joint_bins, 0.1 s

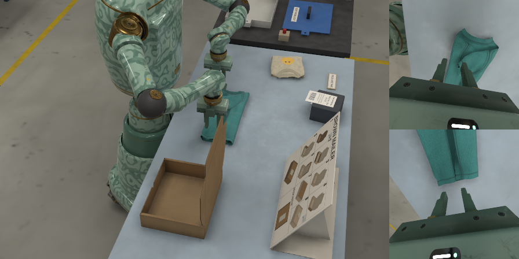R joints 74 54 -92 122 -141 96 -54, 374 -222 92, 1 0 -100, 100 8 1, 33. L joints 65 24 -88 122 100 -118 50, 309 53 94, 0 -1 -100, 100 8 0, 35. Torso joints 359. Base. Camera 807 -1626 1366, -25 71 -66, 94 33 -1

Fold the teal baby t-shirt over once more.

128 129 128 129 128 128 128 78 128 127 128 127 128 128 130 81 128 128 128 128
